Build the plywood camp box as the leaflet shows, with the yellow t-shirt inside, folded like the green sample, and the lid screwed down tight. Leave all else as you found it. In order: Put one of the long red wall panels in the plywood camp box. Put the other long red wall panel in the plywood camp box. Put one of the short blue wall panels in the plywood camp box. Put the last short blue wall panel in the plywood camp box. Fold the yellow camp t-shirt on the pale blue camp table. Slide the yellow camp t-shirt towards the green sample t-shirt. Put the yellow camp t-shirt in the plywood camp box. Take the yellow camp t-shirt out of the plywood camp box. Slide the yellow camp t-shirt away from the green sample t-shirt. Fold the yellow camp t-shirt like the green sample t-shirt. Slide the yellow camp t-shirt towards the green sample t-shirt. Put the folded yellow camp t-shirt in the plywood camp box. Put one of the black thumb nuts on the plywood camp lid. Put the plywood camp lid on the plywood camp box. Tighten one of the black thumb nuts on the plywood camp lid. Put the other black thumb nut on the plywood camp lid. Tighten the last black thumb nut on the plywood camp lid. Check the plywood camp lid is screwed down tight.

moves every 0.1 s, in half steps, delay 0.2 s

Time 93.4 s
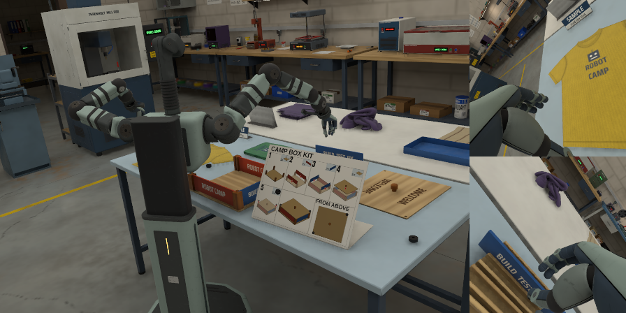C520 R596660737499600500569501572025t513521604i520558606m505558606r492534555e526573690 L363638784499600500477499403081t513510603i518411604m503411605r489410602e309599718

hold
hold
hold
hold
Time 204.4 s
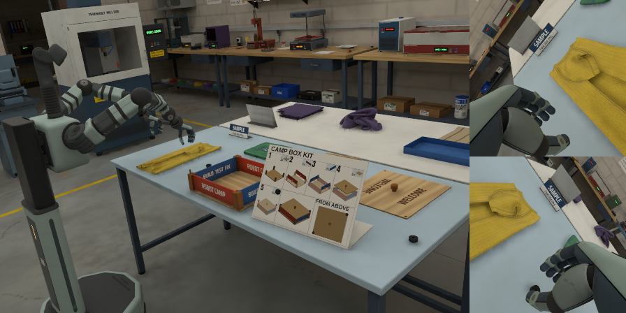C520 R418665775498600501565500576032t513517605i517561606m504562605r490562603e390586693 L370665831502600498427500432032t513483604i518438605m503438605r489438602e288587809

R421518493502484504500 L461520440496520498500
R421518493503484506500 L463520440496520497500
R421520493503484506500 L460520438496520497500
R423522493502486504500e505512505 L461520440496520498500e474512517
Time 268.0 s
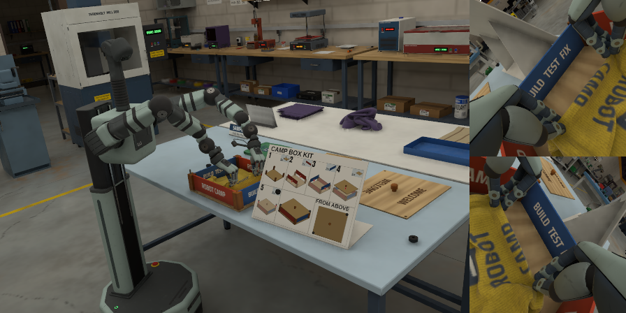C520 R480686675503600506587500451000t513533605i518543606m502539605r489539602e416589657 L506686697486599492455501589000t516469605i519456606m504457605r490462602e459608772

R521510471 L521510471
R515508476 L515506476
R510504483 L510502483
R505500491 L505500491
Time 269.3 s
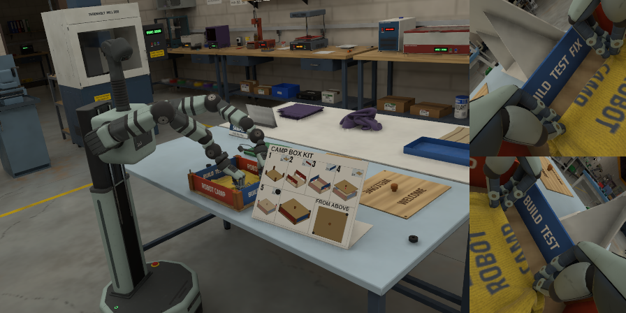C520 R487690667504600506587499451000t513533605i518543606m502539605r489539602e418594654 L512690689486599492455501589000t516469605i519456606m504457605r490462602e461613759

R503512494497502492500 L501514494494498497500
R501510494497502494500 L500508496496500497500
L498504498
L498500498
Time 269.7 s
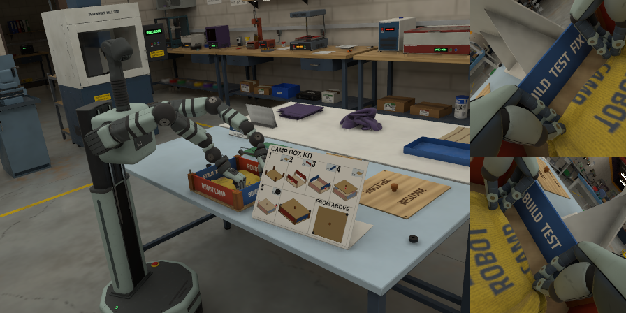C520 R488693666509600503587494450000t513533605i518543606m502539605r489539602e419597655 L513693688489599488454506589000t516469605i519456606m504457605r490462602e461617760

hold
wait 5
R498498498500500498500t502518492i499487494m502497498r500502500 L498500498498498498500t499480492i498513495m500504498r499498500
R500498496500500496500t501505497i500499499m501507500r500507500 L500500498496498498500t497493496i499501498m500495499r499493500
R500500496497500494500t500491500i501512501m500513501r499515501 L500500498494500497500t496507499i499489499m500486500r499485500
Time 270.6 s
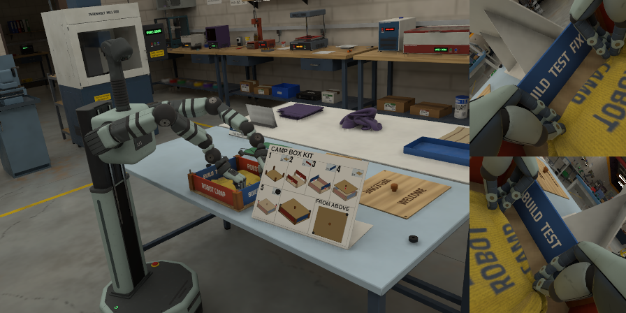C520 R488693666509600503586493450000t513533605i518543606m502539605r489539602e419598655 L513693688489599487454506589000t516469605i519456606m504457605r490462602e461617760

R500500496495500493500t500487500i502515500m500515500r500515500 L500498496491500495500t496512500m500486500r500485500
R500500496495500493500t500485501i501517500m501514500r501510500 L500498496491498495500t497514501i499486499m500489500
R500498496495500491500t500492500i500508499m501509500r501508499 L500498496492498497500t498511500i500492500m500495500r501491500
R500498496495500491500 L500500496492498497500t499508500i500496500
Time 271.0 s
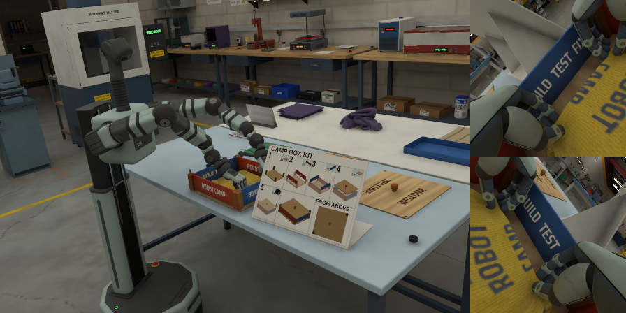C520 R488694665513599501586489450011t513528604i517551606m503550605r489551603e420598656 L514693687492598483454512588013t513473604i518449605m503446605r489449602e461619762

R499500494497500492500i500499500m500501500 L502500496491498495500
R499500494497500492500i500499500e503512496 L502500496491498495500r500499500
R502498496495500493500e503514494 L500500496494498497500
R502498496497502492500 L500500498494500497500t499501500
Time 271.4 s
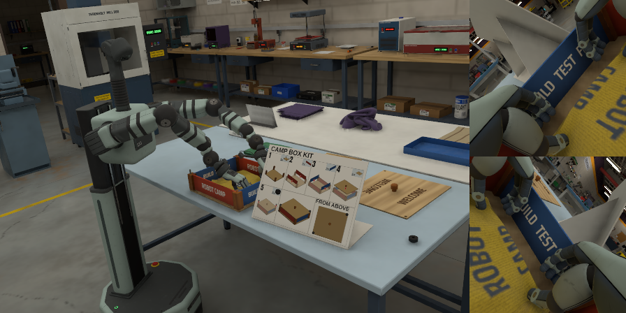C520 R489693664519598497585482451027t513520604i518559605m504559605r490559602e420599657 L515693686495597476453518586030t512483604i517441605m503441605r490441602e461621764

R500498496497502494500e503514492 L500500498496500497500t499499500
hold
Lt499498500
Lt499498500
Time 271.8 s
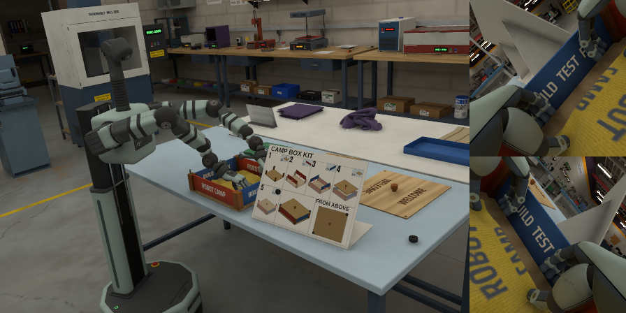C520 R490693663524597495584476451027t513520604i518559605m504559605r490559602e420601655 L516693686497596472453523585031t513484604i517441605m503441605r490441602e461622765

Lt499497500
hold
Lt499498501
Lt499498501
hold
Lt499499500
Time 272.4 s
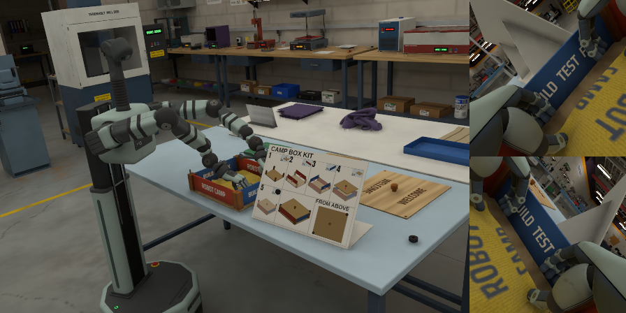C520 R490693663524597494584476451027t513520604i518559605m504559605r490559602e420601655 L516694685497596472453523585027t512481604i517441605m503441605r490441602e461622765

R498488498 L496488498498500500500
R496474500 L496474498
R494454503 L494454503
R491438507 L491436507t501501499
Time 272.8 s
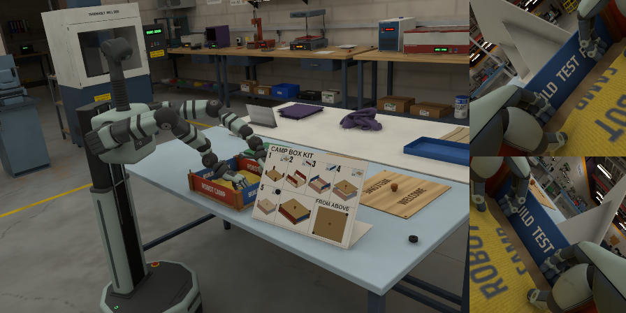C520 R490693663524597494584476451027t513520604i518559605m504559605r490559602e420600655 L515693685497596472453524585026t512479605i517441605m503441605r490441602e461622766

R485432512502498504500 L483430512504502502500
R478434521505498509500 L478432519511502505500t501501500e494456519
R475436523508498513500 L475436525513502507500e492452517
R473438527508500513500 L473438527513504507500e490450515
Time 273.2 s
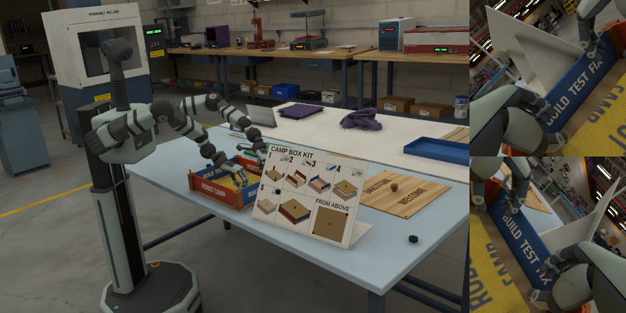C520 R488681665523597495584477451027t513520604i518559605m504559605r490559602e417591654 L514681687497596472453523585026t512480604i517441605m503441605r490441602e460613770

R473440529508500513500 L471440528515504506500
R473440527508498515500 L471440530515502508500
R471442528508498515500 L471442530515502508500
R469444530508500513500 L470444532515502506500
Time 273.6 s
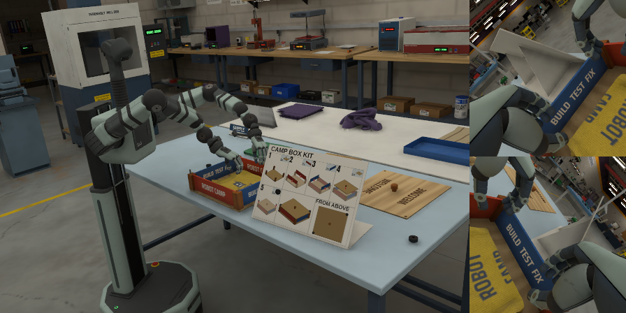C520 R483668671514599501586488451027t513520604i518559605m504559605r490559602e412581653 L508668693491598482454512588027t513480605i517441605m503441605r490441602e458602775

R466450534505500511500 L464448535513502507500
R463456541505498509500 L461456541511502505500
R457464547505498509500 L457464545509502505500
R455468548505500509500 L455468548509502505500
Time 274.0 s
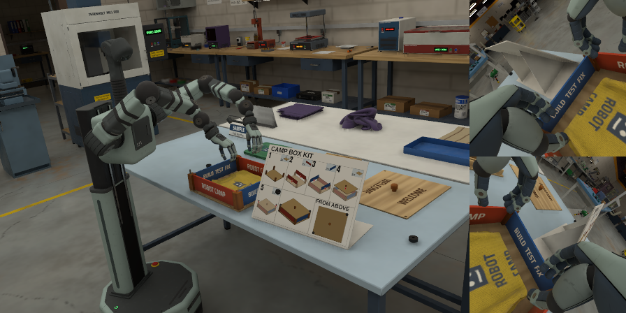C520 R477656678504600506587500451027t513520604i518559605m504559605r490559602e406573654 L502656701486599492455501589027t513480605i517441605m503441605r490441602e453592778

R462476539503500508500 L462474539509502505500
R471482528503500506500 L471480528506502503500
R484490516 L484488516
R493496505 L493496505
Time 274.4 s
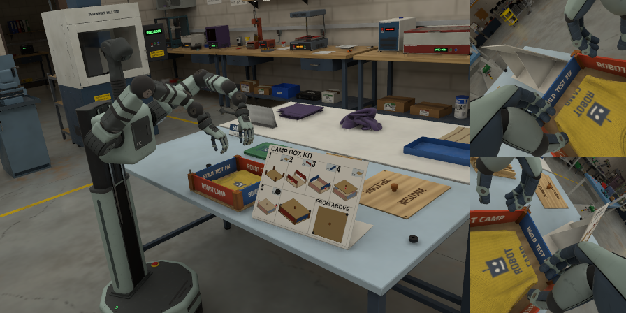C520 R468649689497600509587507452027t513520604i518559605m504559605r490559602e402568657 L493650711483599499456494590027t513480605i517441605m503441605r490441602e448586786

hold
R498498498
R498498498
R501504494502500500500 L501504492
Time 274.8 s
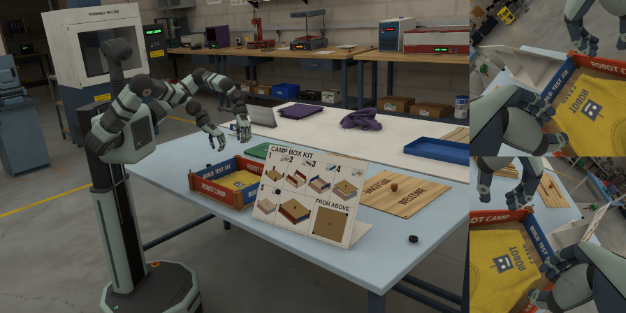C520 R466648691496599510587509452027t513520604i518559605m504559605r490559602e401567658 L491648713482598500457492590027t513480605i517441605m503441605r490441602e447585788

R508512485 L508512483
R519524472502502500500 L519522472502500500500
R528534462504504498500 L528532462
R531538458504506498500 L531538458502502500500e530526446
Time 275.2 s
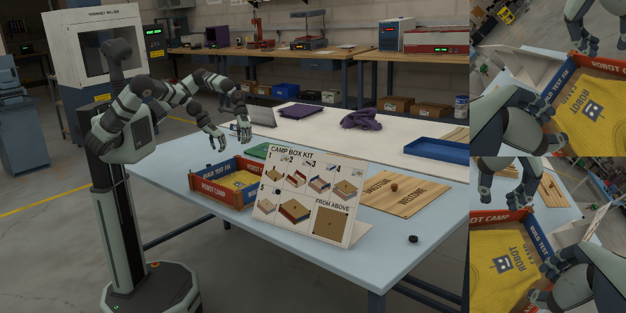C520 R467649690496599511587509452027t513520604i518559605m504559605r490559602e402568657 L492650712482598500457492590027t513480605i517441605m503441605r490441602e448586786

R531538458504504500500 L529538460
R529538460504504500500 L527536460502500498500
R527538460504504498500 L529536460502500498500
R529536460504504498500 L529536458
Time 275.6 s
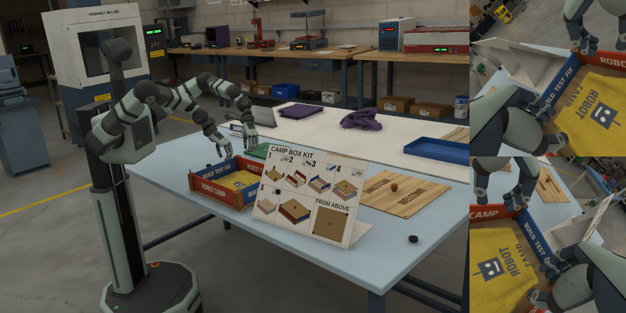C520 R474657681497599514586510449027t513520604i518559605m504559605r490559602e406573653 L499658703482598502457491590027t513480605i517441605m503441605r490441602e453590776

R531536458504506498500 L529538458
R527542460e522544479 L527540460502502498500
R524546465504504500500 L526544465
R519550474 L521550473502500500500
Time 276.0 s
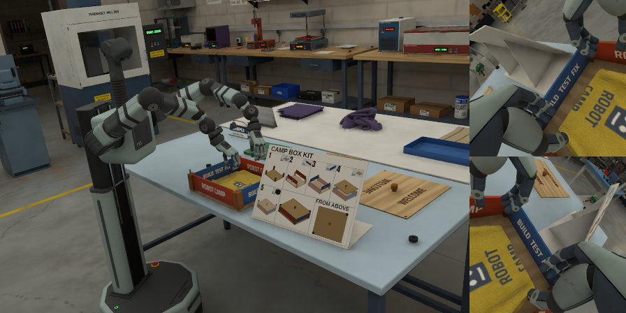C520 R481665673498599516584510447027t513520604i518559605m504559605r490559602e410580649 L506666695482598502457490590027t513480605i517441605m503441605r490441602e457596763

R516556480502500502500 L514556480504500502500
R510560487502500504500 L509558487504500502500
R507562487 L505560489
R503562492502500502500 L503562492502500500500
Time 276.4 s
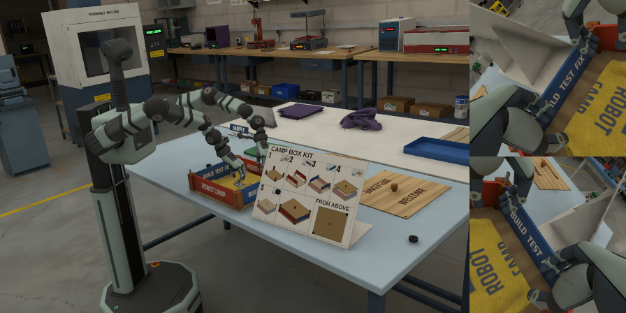C520 R486677667498598518583512446027t513520604i518559605m504559605r490559602e415589645 L512677689482598505458488590027t513480605i517441605m503441605r490441602e459604752

R502562496 L502564496
R500552498 L498552498
R498538500 L496538500
R496522500 L496522500
